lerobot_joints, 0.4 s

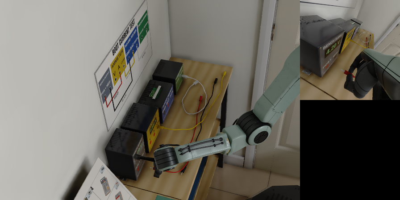R joints -55 31 70 -34 -112 126, 510 389 58, 20 13 -97, 23 -97 -9, 0, tips 24 43 129, 25 66 131, 8 54 76, -13 52 67. Torso joints 695. Base. Camera -58 1184 1389, 42 -58 -70, -85 -51 -8
{"j1.pos": -54.6, "j2.pos": 30.7, "j3.pos": 70.3, "j4.pos": -33.9, "j5.pos": -111.8, "j6.pos": 126.4, "grip.pos": 0, "thumb_x.pos": 23.5, "thumb_y.pos": 42.9, "thumb_z.pos": 128.5, "index_x.pos": 24.9, "index_y.pos": 65.5, "index_z.pos": 131.3, "middle_x.pos": 8.4, "middle_y.pos": 53.8, "middle_z.pos": 75.8, "ring_x.pos": -13.4, "ring_y.pos": 52.1, "ring_z.pos": 67.1, "t1.pos": 695.2, "forward.pos": 0.0, "left.pos": 0.0, "turn_left.pos": 0.0}

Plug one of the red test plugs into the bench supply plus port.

{"j1.pos": -54.6, "j2.pos": 30.7, "j3.pos": 70.9, "j4.pos": -34.1, "j5.pos": -112.3, "j6.pos": 126.0, "grip.pos": 0, "thumb_x.pos": 25.2, "thumb_y.pos": 64.2, "thumb_z.pos": 115.2, "index_x.pos": 29.7, "index_y.pos": 43.4, "index_z.pos": 115.4, "middle_x.pos": 8.4, "middle_y.pos": 53.5, "middle_z.pos": 76.0, "ring_x.pos": -13.4, "ring_y.pos": 52.1, "ring_z.pos": 67.1, "t1.pos": 674.5, "forward.pos": 0.0, "left.pos": 0.0, "turn_left.pos": 0.0}
